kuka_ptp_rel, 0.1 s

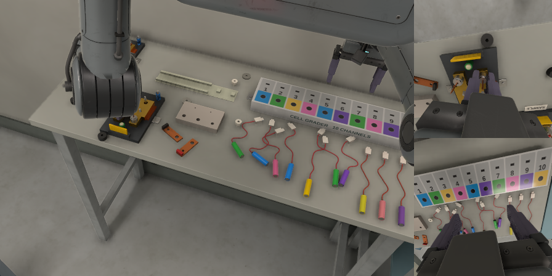R joints -9 2 -14 102 -4 -93 19, 367 -154 185, 0 0 -100, 0 -100 0, 94. L joints -24 -5 37 90 -26 -65 149, 179 420 46, 0 0 -100, 33 95 0, 17. Torso joints 750. Base. Camera -435 -39 819, 61 20 -77, 33 -94 2

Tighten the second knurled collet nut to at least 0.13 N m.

L: GRIP(14.0)
